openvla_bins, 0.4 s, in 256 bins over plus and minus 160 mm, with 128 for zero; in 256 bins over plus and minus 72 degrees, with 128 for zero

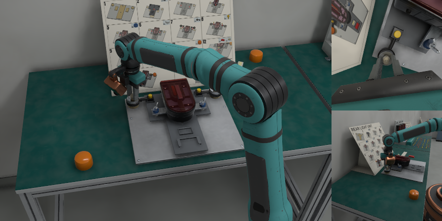R -130 -62 1486, -1 73 69, 71 49 -51, 26. Base. Camera 1035, 1 -73 -68

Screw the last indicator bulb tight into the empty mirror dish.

128 128 128 129 78 81 60 128 128 128
